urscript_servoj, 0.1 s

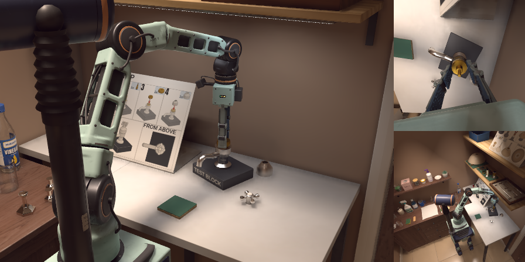R joints 71 32 -38 80 20 75 -129, -34 -537 132, 0 0 -100, 31 -95 0, 42. Torso joints 238. Base. Camera -587 586 689, 46 -80 -39, -86 -50 0
servoj([1.2461, 0.5583, -0.6714, 1.4015, 0.3505, 1.3007, -2.2512])
rq_move(176)
set_torso([0.238])
set_base([0.000, 0.000, 0.0000])

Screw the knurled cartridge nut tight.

servoj([1.2453, 0.5595, -0.6733, 1.4006, 0.3518, 1.3020, -2.2431])
rq_move(250)
set_base([0.000, 0.000, -0.0004])
